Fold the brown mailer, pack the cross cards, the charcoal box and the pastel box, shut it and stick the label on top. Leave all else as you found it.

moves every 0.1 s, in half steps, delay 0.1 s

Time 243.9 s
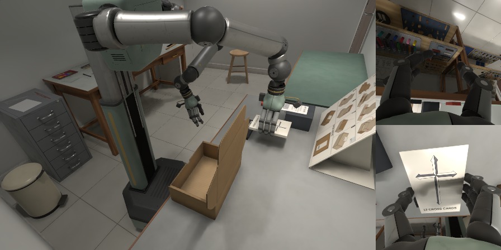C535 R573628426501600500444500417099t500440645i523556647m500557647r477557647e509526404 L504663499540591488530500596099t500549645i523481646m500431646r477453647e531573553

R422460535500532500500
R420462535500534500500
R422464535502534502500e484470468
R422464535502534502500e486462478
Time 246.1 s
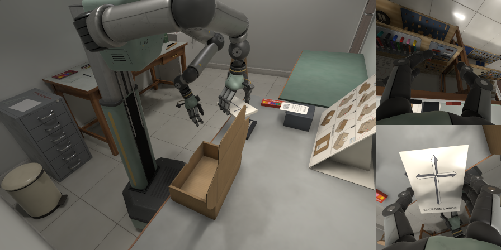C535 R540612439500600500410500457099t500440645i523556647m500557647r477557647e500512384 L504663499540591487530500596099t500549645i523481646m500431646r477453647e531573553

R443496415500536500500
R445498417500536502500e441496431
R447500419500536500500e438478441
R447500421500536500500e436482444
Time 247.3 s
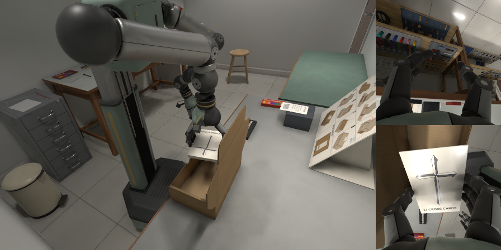C535 R504617384500600500408500539099t500440645i523556647m500557647r477557647e449517342 L503663498540591488530500596099t500549645i523481646m500431646r477453647e531573553

R486546450498518500500
R506558468498510500500
R520564482
R521562490
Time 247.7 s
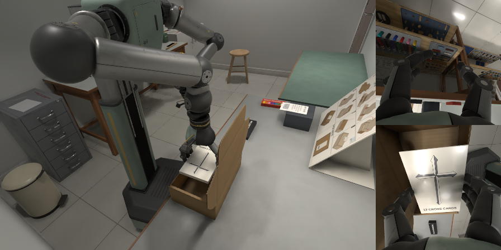C535 R501626375500600500413500549099t500440645i523556647m500557647r477557647e446521341 L503663498540591488530500596099t500549645i523481646m500431646r477453647e531573553

R513556495
R506548499
R500542500500500500500
R500538502
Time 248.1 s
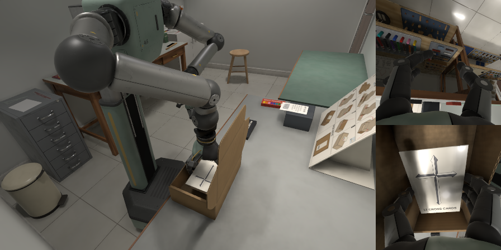C535 R505639373500600500413500549099t500440645i523556647m500557647r477557647e451527343 L504663498540591488530500595099t500549645i523481646m500431646r477453647e531573553

R500536502
R500522502
hold
hold
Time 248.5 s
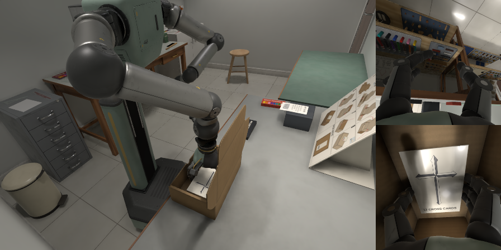C535 R505647373499600500413499549099t500440645i523556647m500557647r477557647e454530344 L503663498540591488530500596099t500549645i523481646m500431646r477453647e531573553

R498500502t500507501i500496500m500496500r500496500
Rt500501500i500501500m500501500r500501500e502496500
Rt500499500
Rr500501500
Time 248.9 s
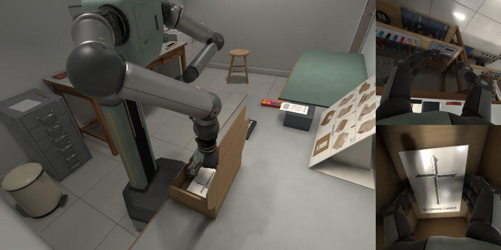C535 R505647373500600500413500549101t500438645i523557647m500558647r477558647e454530344 L503663498540591488530500596099t500549645i523481646m500431646r477453647e531573553

Rt500499500i500501500m500501500r500501500
hold
Rt500496500i500506500m500505500r500504500
Ri500507500m500506500r500504500
Ri500507500m500507500
Rt500500501
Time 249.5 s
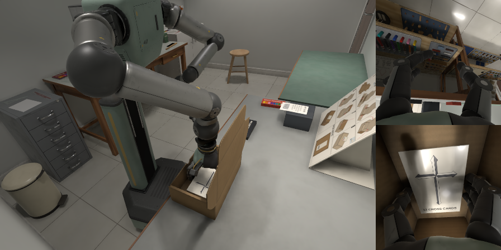C535 R505647373500600500413500549111t500434645i523563647m500563647r477562647e454530344 L503663498540591488530500596099t500549645i523481646m500431646r477453647e531573553

Rt500501500i500499500m500503500r500501500
Rm500499500
R498484502m500498500
R498456502r500501500
R500434504m500499500
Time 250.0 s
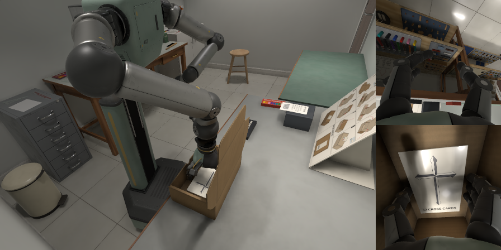C535 R505646373500600500413499549112t500435645i523564647m500565647r477563647e454529343 L503663498540591488530500596099t500549645i523481646m500431646r477453647e531573553

R498428504m500499500
R491432507
R485434510e480472496
R482436518e482470496
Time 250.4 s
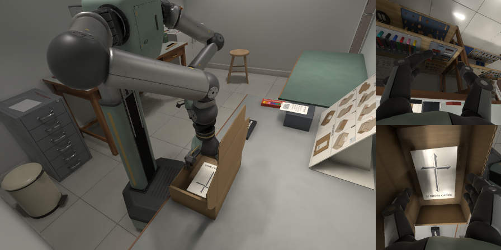C535 R504632374500600500413500549111t500435645i523564647m500564647r477564647e448524342 L503663499540591488530500596099t500549645i523481646m500431646r477453647e531573553

R482440530e492474499
R499454548
R528474570
R551492584
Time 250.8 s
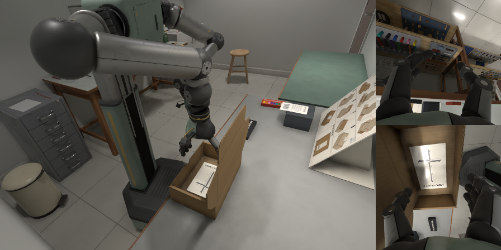C535 R502619382500600500413500549111t500435645i523564647m500563647r477564647e451518343 L503663498540591488530500596099t500549645i523481646m500431646r477453647e531573553

R558500589500502500500
R559502587e597494549
R559502583e592494555
R559502583502500500500e588500558 Le502498498
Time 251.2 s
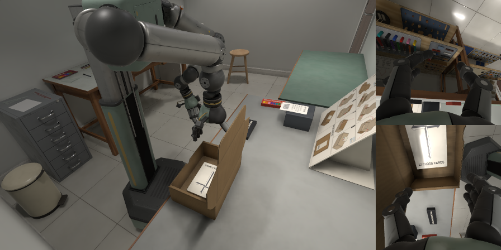C535 R514619398500600500413500550111t500435645i523564647m500563647r477564647e468517350 L504663498540591488530500595099t500549645i523481646m500431646r477453647e531573553

R561502581
R565504580
R564504578
R566504578500502498500
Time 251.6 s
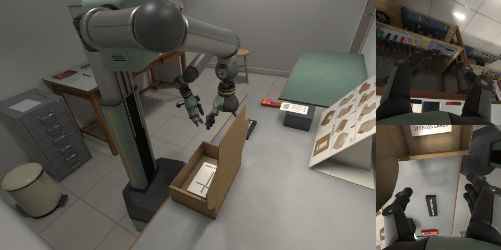C535 R528620415499600500413499550111t500435645i523564647m500563647r477564647e485518364 L504663499540591488530500595099t500549645i523481646m500431646r477453647e531573553

R566502576
R566502576
R568500574e552504588
R570502574
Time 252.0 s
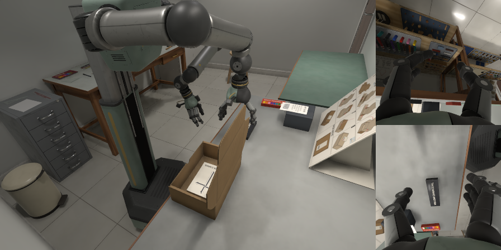C535 R544621433500600500414500551111t500435645i523564647m500563647r477564647e502520385 L504663499540591488530500596099t500549645i523481646m500431646r477453647e531573553

R570502572
R552502556
R523498527
hold
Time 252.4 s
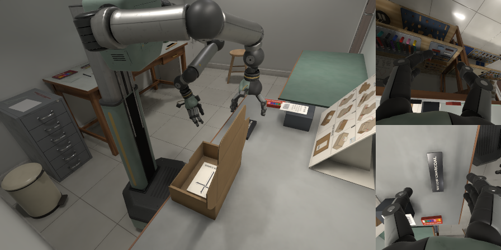C535 R557622446500600500414500551111t500435645i523564647m500563647r477564647e508522399 L504663499540591488530500596099t500549645i523481646m500431646r477453647e531573553

hold
R498498498
R500498500500502500500
hold
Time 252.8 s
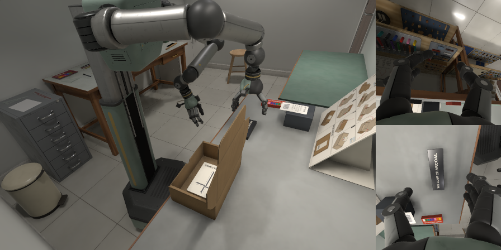C535 R558622447500600500414500551111t500435645i523564647m500563647r477564647e508522400 L503663499540591488530500596099t500549645i523481646m500431646r477453647e531573553

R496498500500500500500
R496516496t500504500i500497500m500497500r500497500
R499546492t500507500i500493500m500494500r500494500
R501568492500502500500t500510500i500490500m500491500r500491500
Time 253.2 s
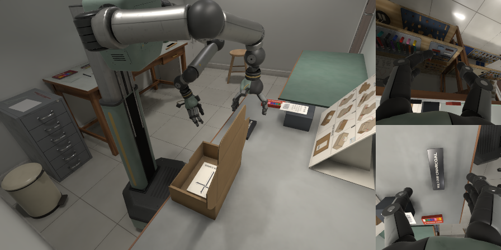C535 R558623446500600500414500551109t500435645i523563647m500563647r477563647e508523400 L504663499540591488530500596099t500549645i523481646m500431646r477453647e531573553

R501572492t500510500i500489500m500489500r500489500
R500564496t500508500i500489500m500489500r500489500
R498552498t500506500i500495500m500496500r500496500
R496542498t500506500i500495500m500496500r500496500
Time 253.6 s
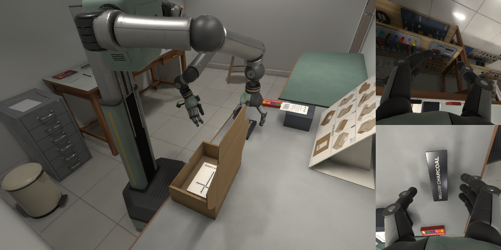C535 R558639445500600500415500552085t500446645i523549647m500550647r477550647e508534403 L504663499540591488530500596099t500549645i523481646m500431646r477453647e531573553

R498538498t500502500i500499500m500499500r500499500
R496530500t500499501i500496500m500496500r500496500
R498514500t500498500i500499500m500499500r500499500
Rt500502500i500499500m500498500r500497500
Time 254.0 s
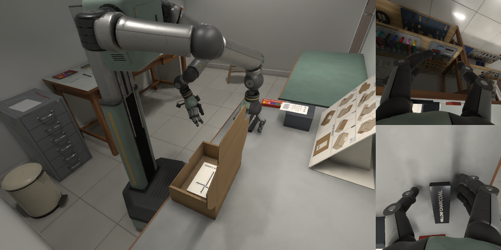C535 R558647445500600500415500552081t500448645i523546647m500547647r477547647e508538405 L504663499540591488530500596099t500549645i523481646m500431646r477453647e531573553

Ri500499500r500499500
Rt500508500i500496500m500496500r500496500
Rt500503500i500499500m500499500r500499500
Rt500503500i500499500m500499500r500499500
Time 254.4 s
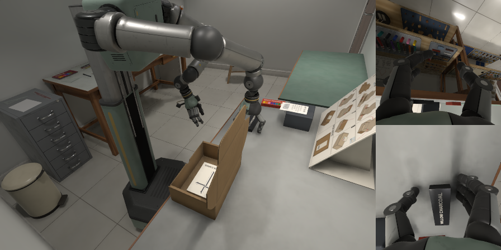C535 R558647445500600500415500552077t500451645i523545647m500546647r477546647e508538405 L504663499540591488530500596099t500549645i523481646m500431646r477453647e531573553

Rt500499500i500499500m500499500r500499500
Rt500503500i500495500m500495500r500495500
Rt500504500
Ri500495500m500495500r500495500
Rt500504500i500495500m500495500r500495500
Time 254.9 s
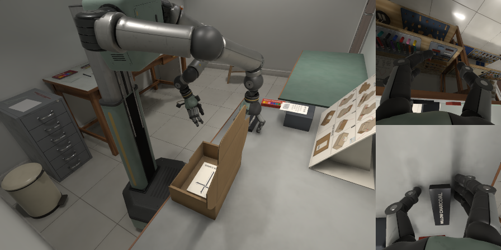C535 R558647445500600500415500552068t500455645i523540647m500541647r477541647e508538405 L504663499540591488530500596099t500549645i523481646m500431646r477453647e531573553

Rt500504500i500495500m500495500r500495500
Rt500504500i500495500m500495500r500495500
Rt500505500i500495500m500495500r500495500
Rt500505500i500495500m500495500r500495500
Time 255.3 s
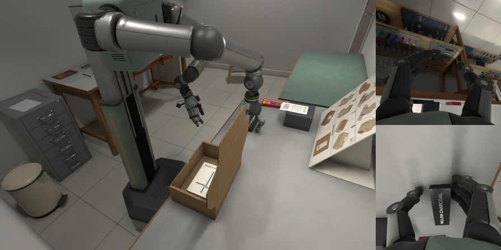C535 R558647445500600500415500552059t500459645i523535647m500535647r477535647e508538405 L504663499540591488530500596099t500549645i523481646m500431646r477453647e531573553

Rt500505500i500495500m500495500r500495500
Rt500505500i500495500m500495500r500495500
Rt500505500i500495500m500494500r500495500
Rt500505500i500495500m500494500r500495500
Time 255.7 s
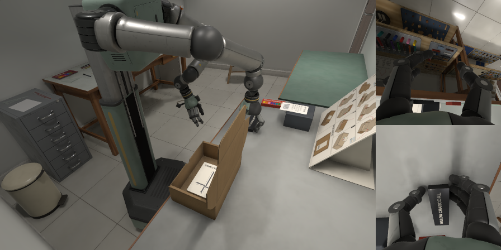C535 R558647445500600500415500552048t500464645i523529647m500530647r477530647e508538405 L504663499540591488530500596099t500549645i523481646m500431646r477453647e531573553

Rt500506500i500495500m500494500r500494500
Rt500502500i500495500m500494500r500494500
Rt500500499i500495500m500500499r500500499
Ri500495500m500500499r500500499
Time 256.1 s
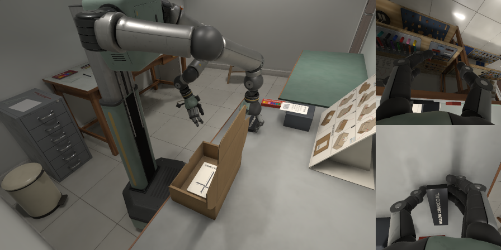C535 R558647445500600500414500552041t500466646i523523647m500526647r477526647e508538405 L504663499540591488530500596099t500549645i523481646m500431646r477453647e531573553

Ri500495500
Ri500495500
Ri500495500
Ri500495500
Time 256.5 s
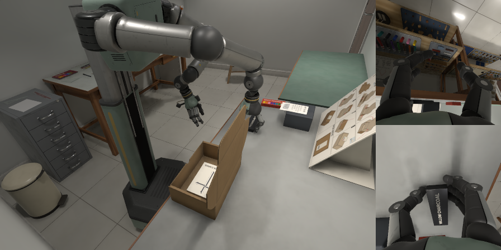C535 R558647445500600500415500552043t500466645i523517647m500527647r477527646e508538405 L504663499540591488530500596099t500549645i523481646m500431646r477453647e531573553

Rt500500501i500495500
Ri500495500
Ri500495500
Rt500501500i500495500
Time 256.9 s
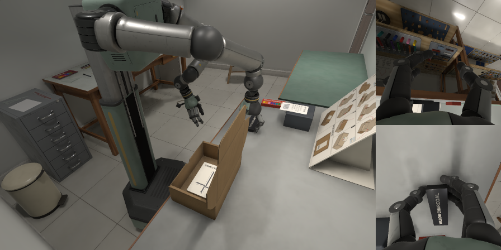C535 R558647445500600500415500552044t500465645i523512647m500527647r477527646e508538405 L504663499540591488530500596099t500549645i523481646m500431646r477453647e531573553

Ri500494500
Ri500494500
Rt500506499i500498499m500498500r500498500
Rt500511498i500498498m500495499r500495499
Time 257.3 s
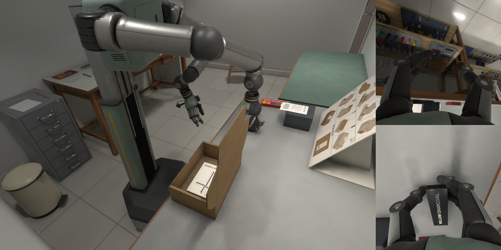C535 R558647445500600500415500552043t500465645i523505647m500527647r477527646e508538405 L504663499540591488530500596099t500549645i523481646m500431646r477453647e531573553

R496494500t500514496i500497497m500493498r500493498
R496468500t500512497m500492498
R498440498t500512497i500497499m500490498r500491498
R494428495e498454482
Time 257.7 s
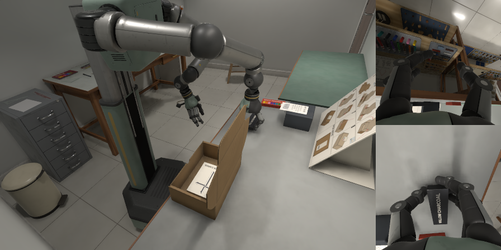C535 R558642445500600500415500552040t500469644i523503644m500527646r477527646e508536404 L504663499540591488530500596099t500549645i523481646m500431646r477453647e531573553

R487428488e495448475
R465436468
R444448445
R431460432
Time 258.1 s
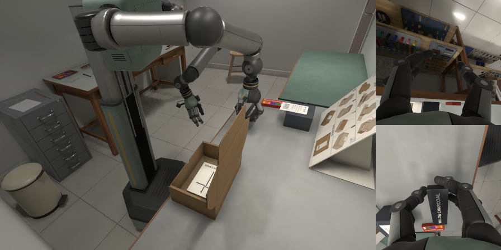C535 R553628440500600500415500552039t500469644i523501644m500526647r477526646e507525396 L504663499540591487530500595099t500549645i523481646m500431646r477453647e531573553

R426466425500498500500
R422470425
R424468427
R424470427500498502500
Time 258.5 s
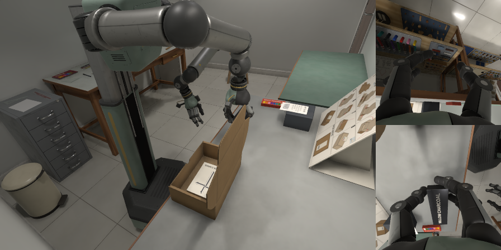C535 R538621425501600500414501551039t500469644i523501644m500526647r477526646e496520376 L504663499540591488530500595099t500549645i523481646m500431646r477453647e531573553

R431472432e437478434
R456482459e460484461
R483492486e487494488
hold
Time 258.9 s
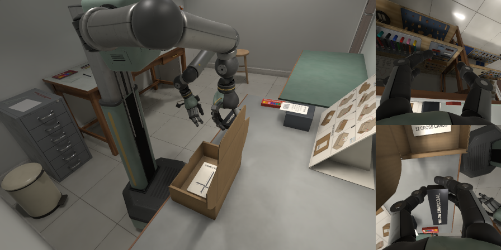C535 R526616413500600500414500550039t500469644i523501644m500526647r477526646e483516362 L503663498540591488530500596099t500549645i523481646m500431646r477453647e531573553

R502500504
R496498498
R472498463
R448498428
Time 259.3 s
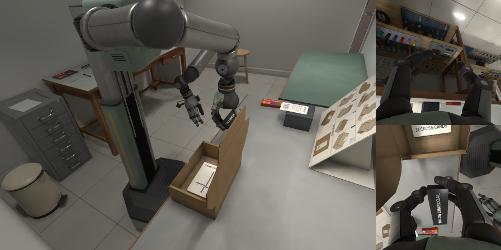C535 R525617412500600500414500550039t500469644i523501644m500526647r477526646e483515362 L504663499540591488530500596099t500549645i523481646m500431646r477453647e531573553

R436500410
R436500410500498500500
R436502412e405500449
R437502414e404502457
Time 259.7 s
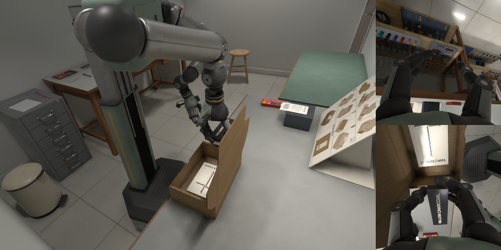C535 R512617393500600500413500550039t500469644i523501644m500526647r477526646e466516349 L503663498540591488530500595099t500549645i523481646m500431646r477453647e531573553

R437502416e402508463
R437502414e399514468
R436506412e400518477
R445514417e413518484
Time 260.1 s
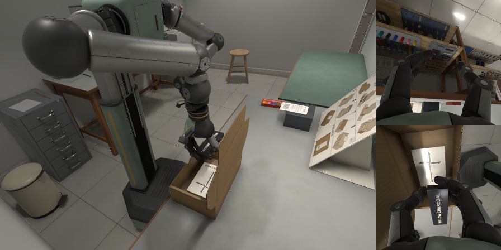C535 R499618374500600501413500549039t500469644i523501644m500526647r477526646e443518341 L503663499540591488530500596099t500549645i523481646m500431646r477453647e531574554

R471534432
R503554456
R519564474
R522560486
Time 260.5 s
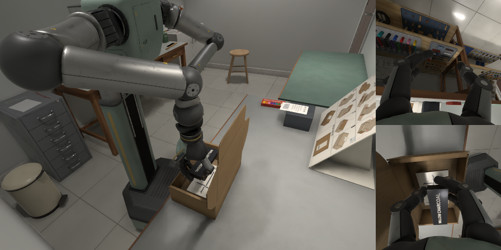C535 R494627361499600501413499549039t500469644i523501644m500526647r477526646e432522339 L503663498540591488530500596099t500549645i523481646m500431646r477453647e531573553

R513552495e526526503
R502546500
R498542502
R500538502
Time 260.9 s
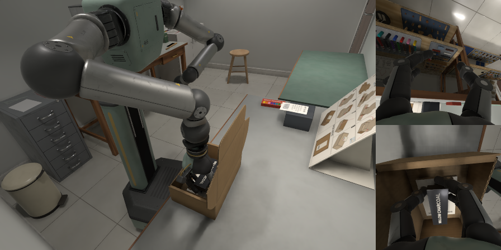C535 R497639360499600501413499550039t500469644i523501644m500526647r477526646e438527339 L503663498540591488530500595099t500549645i523481646m500431646r477453647e531574554

R500524502
hold
hold
hold
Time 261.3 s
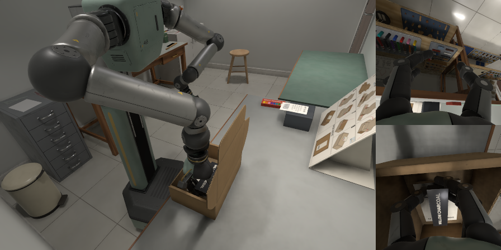C535 R497643360500600500413499550039t500469644i523501644m500526647r477526646e440529340 L503663498540591488530500596099t500549645i523481646m500431646r477453647e531574554

hold
hold
R500498504
hold
R500498504t500511498m500489497r500491498
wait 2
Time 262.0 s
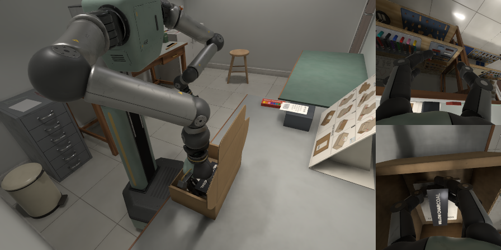C535 R497643360500600500413500550039t500469645i523501644m500526647r477526646e440529340 L503663498540591488530500596099t500549645i523481646m500431646r477453647e531574554

Rt500508498m500492498r500493498
Rt500503500m500497500r500498500
Rt500500499m500501500r500501500
Rt500499500i500501500
Ri500502500m500501500r500501500
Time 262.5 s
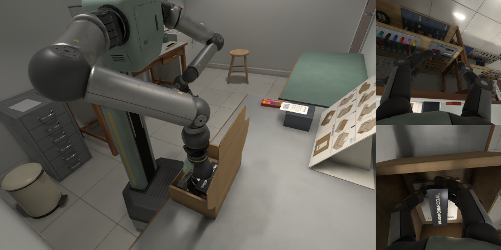C535 R497643360500600500413500550041t500468645i523501644m500527647r477527647e440529340 L503663498540591488530500596099t500549645i523481646m500431646r477453647e531574554

Rt500499500m500501500r500501500
Rt500497500i500504500m500503500r500503500
Rt500493500i500510501m500507500r500507500
Rt500490500i500517502m500509500r500509500
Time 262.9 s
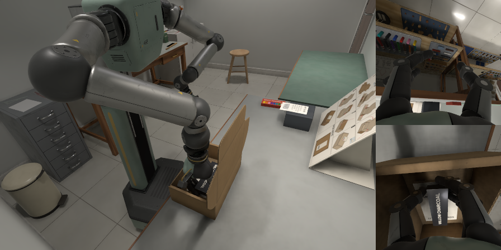C535 R497643360500600500413500550045t500466645i523503644m500529647r477528647e440529340 L503663498540591488530500596099t500549645i523481646m500431646r477453647e531574554

Rt500490500i500518502m500509500r500509500
Rt500494500i500520502m500505500
Rt500498500i500519501r500503500
R498492502t500501500i500516500
